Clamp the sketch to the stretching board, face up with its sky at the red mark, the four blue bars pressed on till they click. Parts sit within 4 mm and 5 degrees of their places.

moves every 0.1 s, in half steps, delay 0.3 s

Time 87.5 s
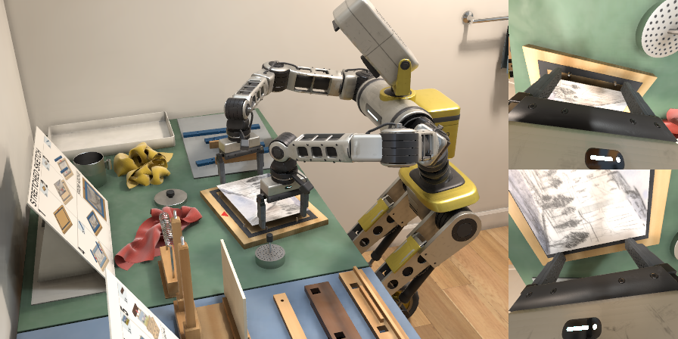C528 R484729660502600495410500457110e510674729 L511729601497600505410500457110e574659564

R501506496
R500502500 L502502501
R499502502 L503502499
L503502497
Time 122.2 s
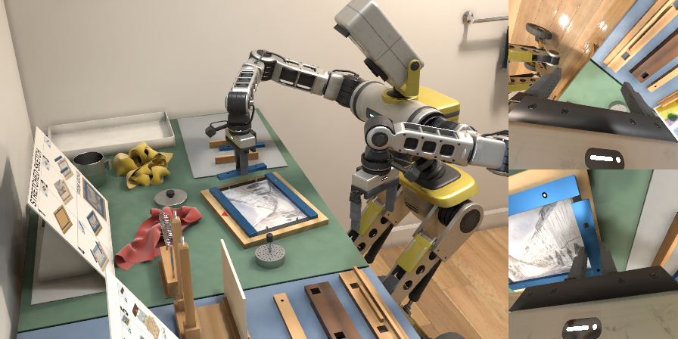C528 R484724661500600501457500590023e500666731 L562703560499600500424500435110e633663557

hold
hold
R497506501
R497514501
R497518501
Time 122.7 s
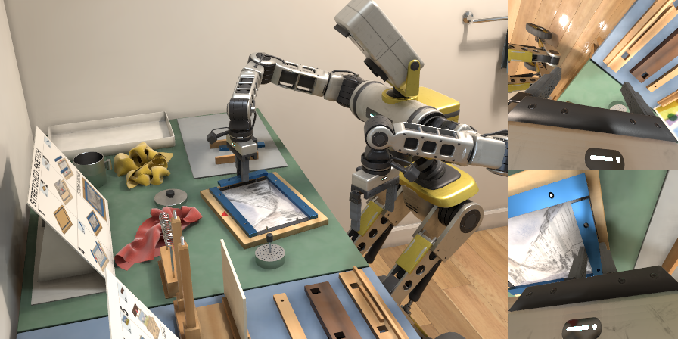C528 R484727659500600500457500590023e500667729 L562703560499600500424500435110e633663557

R500518500
R500518500
R500520500
R500522500
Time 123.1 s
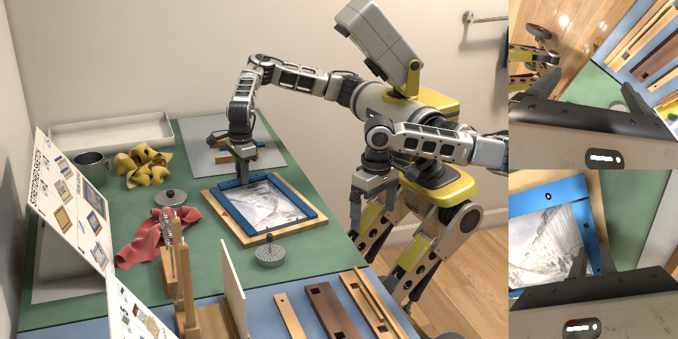C528 R484729659500600500457500590023e499668729 L562703560499600500424500435110e633663557

R500528500
R500528500
hold
R500518500501500498500
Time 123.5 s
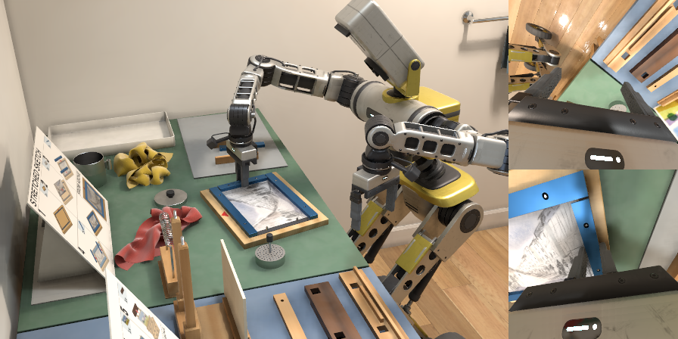C528 R484731659500600500457500590023e499669729 L562702560499600500424500435110e633663557

R500506500
R500498500
R500492500
R500490500
hold
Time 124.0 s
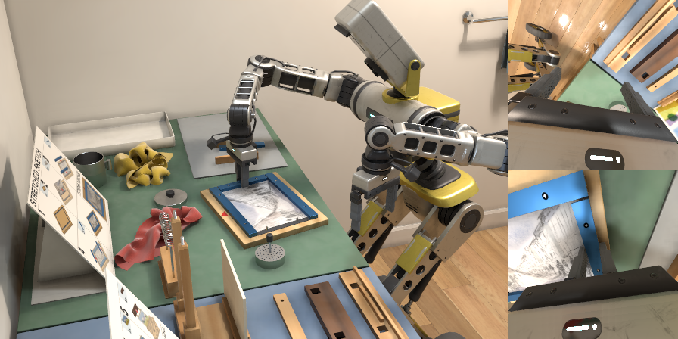C528 R484732659500600500457500590023e499669729 L562703560499600500424500435110e633663557

hold
hold
R500498500e503490499
R500502500499500497513e501496498
